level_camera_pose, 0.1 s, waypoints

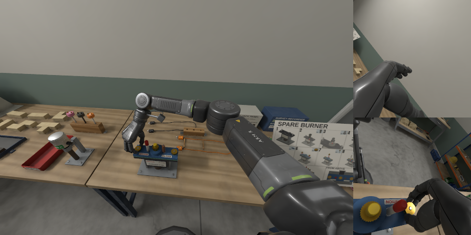R -177 455 335, 0 100 0, -62 0 -78, 19, tips 13 29 124, 24 63 125, 6 63 125, -10 43 56, -22 42 51. L -264 -19 187, 50 8 86, 84 19 -50, 96, tips 15 12 123, 21 -106 124, 4 -106 125, -13 -107 122, -28 -104 102. Base. Head -15 38. Camera 1428, 0 63 78, 100 -1 0
R456614334500600500438500422019t500500500i500500500m500500500r500500500l500500500 L434495297550508586584519450096t500500500i500500500m500500500r500500500l500500500 B500500500 E500500

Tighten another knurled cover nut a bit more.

R456614334500600500438500422007t500499500i500501500m499500500r499499501l501499501 L434495297550508586584520450096 E502500
